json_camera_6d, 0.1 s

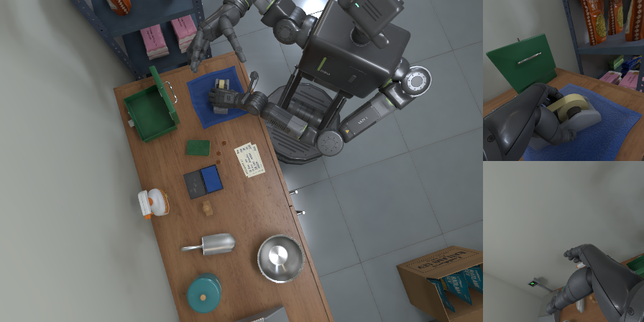R -56 -235 729, 14 99 -6, -99 14 4, 96, tips 15 -12 123, 21 106 124, 4 106 125, -13 107 122, -28 104 102. L -86 -287 1309, -23 -25 94, 96 9 26, 55, tips 15 -9 125, 21 -79 125, 4 -78 125, -12 -77 122, -28 -78 109. Camera 2155, 0 -13 -99
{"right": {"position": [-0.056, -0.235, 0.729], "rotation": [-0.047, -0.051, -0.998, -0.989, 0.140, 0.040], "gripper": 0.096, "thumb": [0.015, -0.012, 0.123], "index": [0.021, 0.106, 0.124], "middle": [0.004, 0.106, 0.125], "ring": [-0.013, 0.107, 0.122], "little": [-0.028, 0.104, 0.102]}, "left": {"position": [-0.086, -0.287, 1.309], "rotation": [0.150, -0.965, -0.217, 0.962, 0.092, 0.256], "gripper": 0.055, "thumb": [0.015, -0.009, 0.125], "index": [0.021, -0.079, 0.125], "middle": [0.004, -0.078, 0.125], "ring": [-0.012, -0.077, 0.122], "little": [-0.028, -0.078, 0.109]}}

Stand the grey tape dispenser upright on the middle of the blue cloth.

{"right": {"position": [-0.056, -0.235, 0.729], "rotation": [-0.047, -0.051, -0.998, -0.989, 0.140, 0.040], "gripper": 0.096, "thumb": [0.015, -0.012, 0.123], "index": [0.021, 0.106, 0.124], "middle": [0.004, 0.106, 0.125], "ring": [-0.013, 0.107, 0.122], "little": [-0.028, 0.104, 0.102]}, "left": {"position": [-0.086, -0.287, 1.309], "rotation": [0.151, -0.965, -0.216, 0.962, 0.094, 0.256], "gripper": 0.056, "thumb": [0.015, -0.008, 0.125], "index": [0.021, -0.081, 0.125], "middle": [0.004, -0.079, 0.125], "ring": [-0.012, -0.078, 0.121], "little": [-0.028, -0.079, 0.109]}}
